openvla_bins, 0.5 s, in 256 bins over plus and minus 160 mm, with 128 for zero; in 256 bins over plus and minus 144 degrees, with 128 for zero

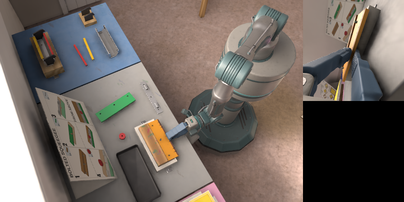R 73 170 1307, -89 44 -15, 7 43 90, 7. Base. Camera 2111, 1 -47 -88

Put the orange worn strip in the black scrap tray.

129 118 109 128 128 128 0 128 128 128
